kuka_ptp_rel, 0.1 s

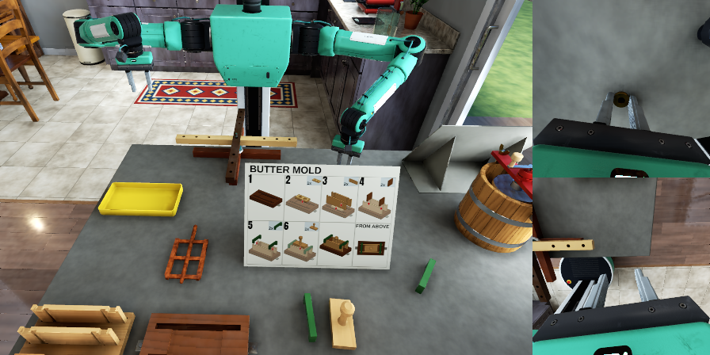R joints 106 80 -84 127 -75 105 41, 404 -384 285, 0 0 -100, 15 -99 0, 46. L joints 98 67 -123 113 82 -65 22, 490 379 14, 0 0 -100, -43 -90 0, 25. Torso joints 586. Base. Camera 1465 60 787, -76 1 -65, -1 100 2

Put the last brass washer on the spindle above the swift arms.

L: PTP_REL {A1 0.46, A2 0.24, A3 0.27, A4 0.32, A5 0.32, A6 -0.63, A7 -0.07}
L: GRIP(0.2)
